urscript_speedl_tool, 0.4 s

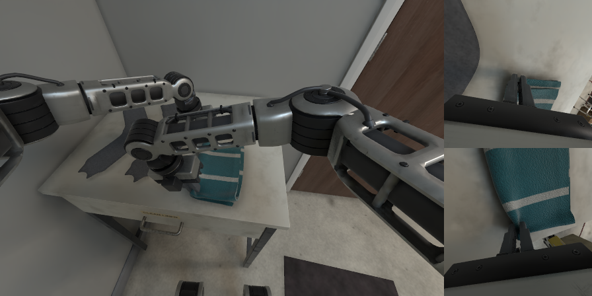R -77 431 236, 29 96 6, 95 -28 -14, 9. L -51 431 421, 28 96 6, 95 -27 -14, 5. Base. Head 3 49. Camera 587, 0 75 66, 100 0 0

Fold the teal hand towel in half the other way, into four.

speedl(in_tool([0.002, -0.001, 0.000, 0.00, 0.00, 0.00]), a=5) # right
rq_move(163) # right
speedl(in_tool([0.000, -0.003, 0.000, 0.00, 0.00, 0.00]), a=5) # left
rq_move(167) # left
set_base([0.000, 0.000, 0.000])
set_head([0.00, 0.00])
